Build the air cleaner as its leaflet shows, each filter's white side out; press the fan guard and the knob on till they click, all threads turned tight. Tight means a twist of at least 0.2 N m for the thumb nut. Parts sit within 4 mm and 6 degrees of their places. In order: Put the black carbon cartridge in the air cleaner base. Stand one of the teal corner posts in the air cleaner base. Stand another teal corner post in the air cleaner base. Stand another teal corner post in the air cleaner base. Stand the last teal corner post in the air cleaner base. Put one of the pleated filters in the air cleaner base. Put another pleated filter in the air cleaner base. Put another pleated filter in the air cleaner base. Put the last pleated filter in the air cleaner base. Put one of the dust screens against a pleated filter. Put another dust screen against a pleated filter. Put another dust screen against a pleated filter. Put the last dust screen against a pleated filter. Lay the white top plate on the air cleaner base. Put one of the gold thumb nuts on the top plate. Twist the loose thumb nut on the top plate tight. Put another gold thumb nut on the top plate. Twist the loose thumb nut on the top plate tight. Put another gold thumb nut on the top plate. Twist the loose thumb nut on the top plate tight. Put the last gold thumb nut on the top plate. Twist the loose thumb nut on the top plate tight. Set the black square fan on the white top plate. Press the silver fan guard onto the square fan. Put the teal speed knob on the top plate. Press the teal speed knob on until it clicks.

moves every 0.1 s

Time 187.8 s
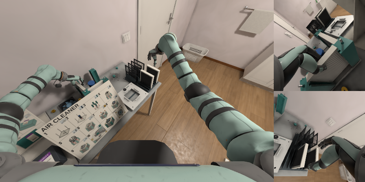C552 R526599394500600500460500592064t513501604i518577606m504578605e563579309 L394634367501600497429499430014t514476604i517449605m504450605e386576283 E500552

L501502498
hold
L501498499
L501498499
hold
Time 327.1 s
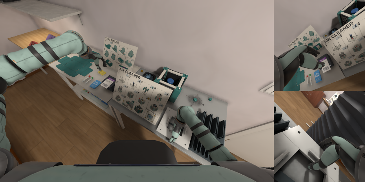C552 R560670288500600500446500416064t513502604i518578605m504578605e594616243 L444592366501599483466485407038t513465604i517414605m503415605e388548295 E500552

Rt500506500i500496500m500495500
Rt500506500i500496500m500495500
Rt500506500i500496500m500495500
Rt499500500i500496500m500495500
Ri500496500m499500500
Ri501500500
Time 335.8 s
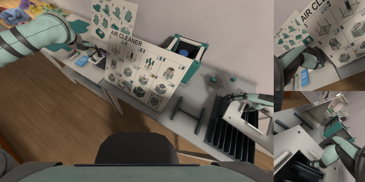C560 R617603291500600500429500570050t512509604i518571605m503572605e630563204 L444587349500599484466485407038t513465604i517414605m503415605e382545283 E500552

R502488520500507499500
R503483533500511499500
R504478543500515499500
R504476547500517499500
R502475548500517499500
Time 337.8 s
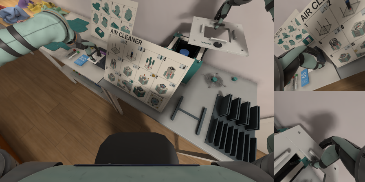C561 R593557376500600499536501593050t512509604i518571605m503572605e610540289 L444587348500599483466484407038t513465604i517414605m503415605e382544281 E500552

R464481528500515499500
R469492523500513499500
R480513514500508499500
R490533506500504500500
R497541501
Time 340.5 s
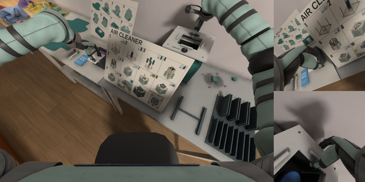C561 R580575387500600497554502584050t512509604i518571605m503572605e596547300 L444587348500599483466485407038t513465604i517414605m503415605e382544281 E500552

R500499498
hold
hold
hold
hold
hold
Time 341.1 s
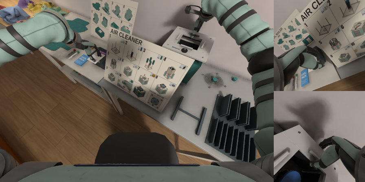C561 R580576387499600496554504584050t512509604i518571605m503572605e596547300 L444587348500599483466485407038t513465604i517414605m503415605e382544281 E500552

hold
R500498498
R500500498
R500501499
R500502499
R500503498
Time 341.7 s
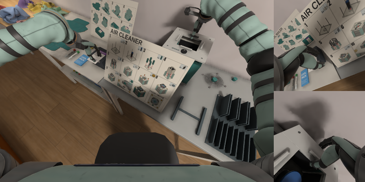C561 R580578387499600496554503584050t512509604i518571605m503572605e596547300 L444587348500599483466485407038t513465604i517414605m503415605e382544281 E500552

R500502498
R500501498
hold
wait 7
R500498498
R500500498
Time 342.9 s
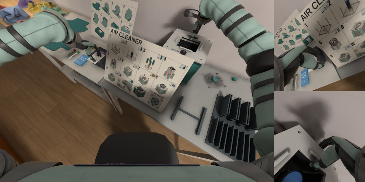C561 R580579387499600496554504584050t512509604i518571605m503572605e596548300 L444587348500599483466485407038t513465604i517414605m503415605e382544281 E500552

R500501498
R500502498
R500503498
R500503498
R500502498
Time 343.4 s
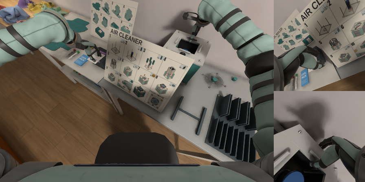C561 R580582387499600496554504584050t512509604i518571605m503572605e596550300 L444587348500599483466485407038t513465604i517414605m503415605e382544281 E500552

R500500498
hold
R499498498
hold
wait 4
R500498499500500500500t502518498i500490499m500493499 L496500501501503500500
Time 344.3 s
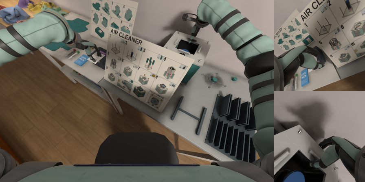C560 R580583387499600496554503584050t512509604i518571605m503572605e596550300 L444587348500599483466485407038t513465604i517414605m503415605e382544281 E500552

Rt500499500i500499500m500499500 L491502505502506500500
Ri500501500m500501500 L485506510503511499500
Rt500499500i500502500m500502500 L480509514504515499500
Rt500499500i500502500m500502500 L476510516505517499500
R500497498t500499500i500503500m500503500 L475509517505517499500
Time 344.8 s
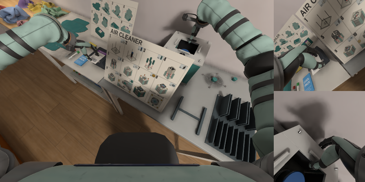C560 R580583387499600496554503584055t512506605i518574605m503574605e596550300 L435591354499599489445490417038t513465604i517414605m503415605e381549279 E500552

R500491498t500491499i500508500m500508500 L476510518505518499500
R500484498i500508500m500508500 L476510518505518499500
R500475498t500494500i500504500m500504500 L476510517505517499500
R500468498t500499500i500499500m500499500 L478509515504516499500
R500472498 L483506511503513499500
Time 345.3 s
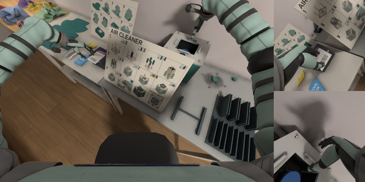C560 R580573387499600496554503584071t512498604i518581605m503581605e595546300 L422597365500600497421498439038t513465604i517414605m503415605e385557282 E500552

R501480498 L490503507503508499500
R501489498 L496500503502504500500
L499499499
hold
hold
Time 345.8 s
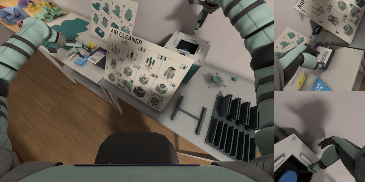C560 R580568387499600496554504584068t512499604i518580605m503580605e595543301 L419599367501600500416501445038t513465604i517414605m503415605e387558284 E500552

hold
B500503496
B499507488
B498512479
B498518472
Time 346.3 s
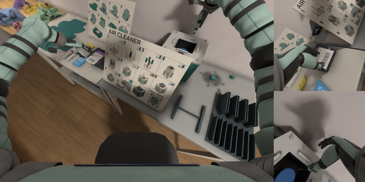C561 R580568387499600496554504584068t512499604i518580605m503580605e594543301 L419598367500600500416500445038t513465604i517414605m503415605e386558284 E500552

B498523464
L498499499 B497527456
B497532449
B497536443
B497539437
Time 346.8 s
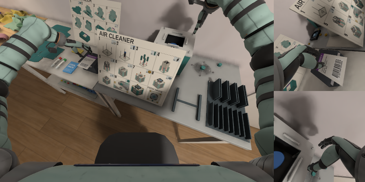C560 R580568387499600496554504584068t512499604i518580605m503580605e594543299 L419598367500600500416500445038t513465604i517414605m503415605e386558287 E500552

B497542432
B497545428
B497547424
R499498499 B497549421
B496550420
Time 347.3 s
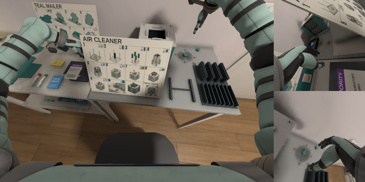C560 R580568387499600496554504584068t512499604i518580605m503580605e594543301 L419598367500600500416500445038t513465604i517414605m503415605e387558285 E500552

B496551419
B497551419
B497550420
B497548422
B497547424
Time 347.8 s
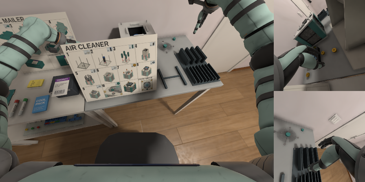C560 R580568387499600496554503584068t512499604i518580605m503580605e595543301 L419598367501600500416500445038t513465604i517414605m503415605e387558285 E500552

B497545428
B497542433
B497539438
B497535443
B497531450
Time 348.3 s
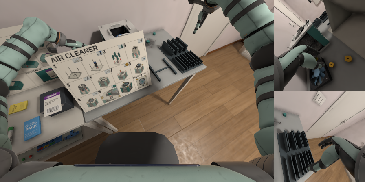C560 R580568387499600496554503584068t512499604i518580605m503580605e595543299 L419598367501600500416500445038t513465604i517414605m503415605e387558287 E500552

B498527457
B498522464
B498517472
B498512481
B499507489
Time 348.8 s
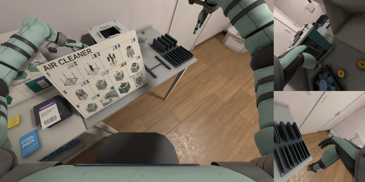C560 R580568387499600496554503584068t512499604i518580605m503580605e595543301 L419599367501600500416500445038t513465604i517414605m503415605e387558284 E500552

hold
hold
hold
hold
hold
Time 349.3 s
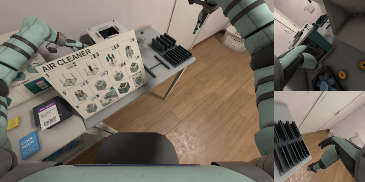C561 R580568387499600496554504584068t512499604i518580605m503580605e594543301 L419598367501600500416500445038t513465604i517414605m503415605e387558284 E500552

L497506495t500507500i500509501m500512501
L494516492500499500500t500523500i500519500m500519500
L491529488500498500500
L488537485500497500500
L490532488m500503500
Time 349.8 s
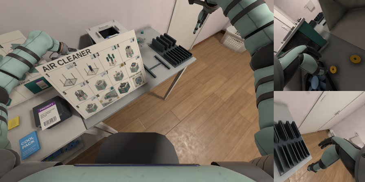C560 R580568387499600496554504584068t512499604i518580605m503580605e595543301 L415611362501600500418500443040t513486605i517433605m503433605e384564279 E500552

L495522493500499500500
L499510496
L500502498
hold
hold
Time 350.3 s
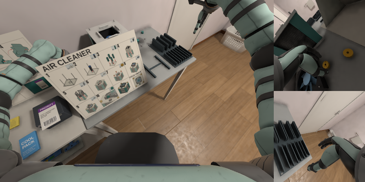C560 R580568387499600496554504584068t512499604i518580605m503580605e595543301 L413617361501600500419500442041t513488604i517433605m503434605e384567277 E500552

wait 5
L501498499
hold
L501498499
hold
hold
L501501499
L501505499500499501500
L501510499
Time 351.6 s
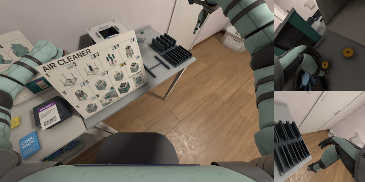C560 R580568387499600496554504584068t512499604i518580605m503580605e595543301 L414619361500600500419500441041t513488604i517433605m503434605e384568278 E500552

L501512499
L501510499
L500506498
L500502498
hold
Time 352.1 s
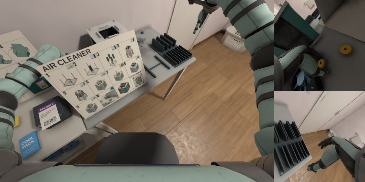C560 R580568387499600496554503584068t512499604i518580605m503580605e595543301 L414624361500600500419500441041t513488604i517433605m503434605e385570278 E500552

L501498499
hold
Lt500497500i500502500m500503500
Lt500495500i500505500m500505500
Lm500505500
Lt500496500i500504500m500505500
Lt500496500i500504500m500505500
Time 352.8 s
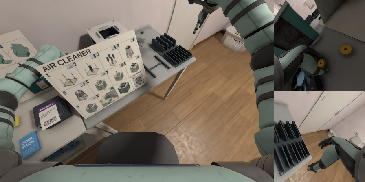C560 R580568387499600496554504584068t512499604i518580605m503580605e595543301 L414624361500600500419500441030t513483605i517439605m503440605e385570278 E500552

Lt500496500i500504500m500505500
Lt500496500i500504500m500505500
Lt500496500i500504500m500505500
Lt500495500i500504500m500505500
Lt499500500i500504500m500500499
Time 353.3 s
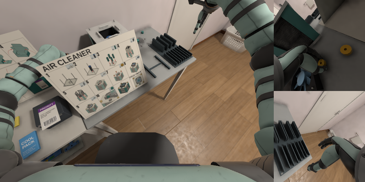C560 R580568387499600496554504584068t512499604i518580605m503580605e595543301 L414624361500600500419500441021t513479605i517445605m503446606e385570278 E500552

Li500504500m500500499
Lt500495499i500501500m500503499
Lt501487497i500504499m500505499
Lt501485496i500505498m500505499
Lt501487497i500506498
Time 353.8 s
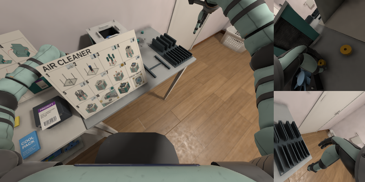C560 R580568387499600496554504584068t512499604i518580605m503580605e595543301 L414624361500600500419500441018t513477604i517446605m503446605e385570278 E500552

Lm500506498
hold
hold
R500499491
R500499481
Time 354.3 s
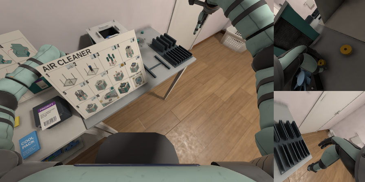C560 R580568384499600496554503584068t512499604i518580605m503580605e596543300 L414624361500600500419500441018t513477605i518446605m503446605e385570278 E500552

R501498469
R502498461 L501496499
R501499466 L501488499
R501499477 L500480499
R500498489 L499476499
